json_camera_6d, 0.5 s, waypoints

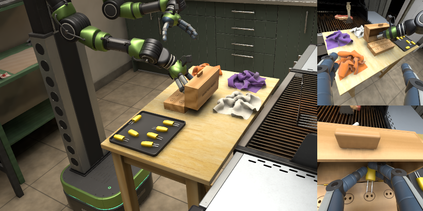R 144 -48 1287, 59 79 -16, -57 27 -78, 7, tips 0 -14 145, 12 4 145, -12 17 147. L 95 -310 1508, 31 83 -47, -93 17 -32, 126, tips 0 75 145, 12 -74 147, -12 -74 147. Base. Camera 687, -11 -85 -51
{"right": {"position": [0.144, -0.048, 1.287], "rotation": [0.572, -0.553, -0.606, -0.567, 0.267, -0.779], "gripper": 0.007, "thumb": [0.000, -0.014, 0.145], "index": [0.012, 0.004, 0.145], "middle": [-0.012, 0.017, 0.147]}, "left": {"position": [0.095, -0.310, 1.508], "rotation": [0.181, -0.538, -0.824, -0.933, 0.170, -0.316], "gripper": 0.126, "thumb": [0.000, 0.075, 0.145], "index": [0.012, -0.074, 0.147], "middle": [-0.012, -0.074, 0.147]}, "base": [0.000, 0.000, 0.000]}

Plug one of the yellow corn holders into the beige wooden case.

{"right": {"position": [0.111, -0.069, 1.309], "rotation": [0.570, -0.554, -0.607, -0.568, 0.267, -0.778], "gripper": 0.000, "thumb": [0.000, -0.013, 0.145], "index": [0.012, 0.005, 0.145], "middle": [-0.012, 0.011, 0.145]}, "left": {"position": [0.094, -0.310, 1.509], "rotation": [0.181, -0.538, -0.823, -0.933, 0.171, -0.316], "gripper": 0.126, "thumb": [0.000, 0.075, 0.145], "index": [0.012, -0.074, 0.147], "middle": [-0.012, -0.074, 0.147]}, "base": [0.000, 0.000, 0.000]}
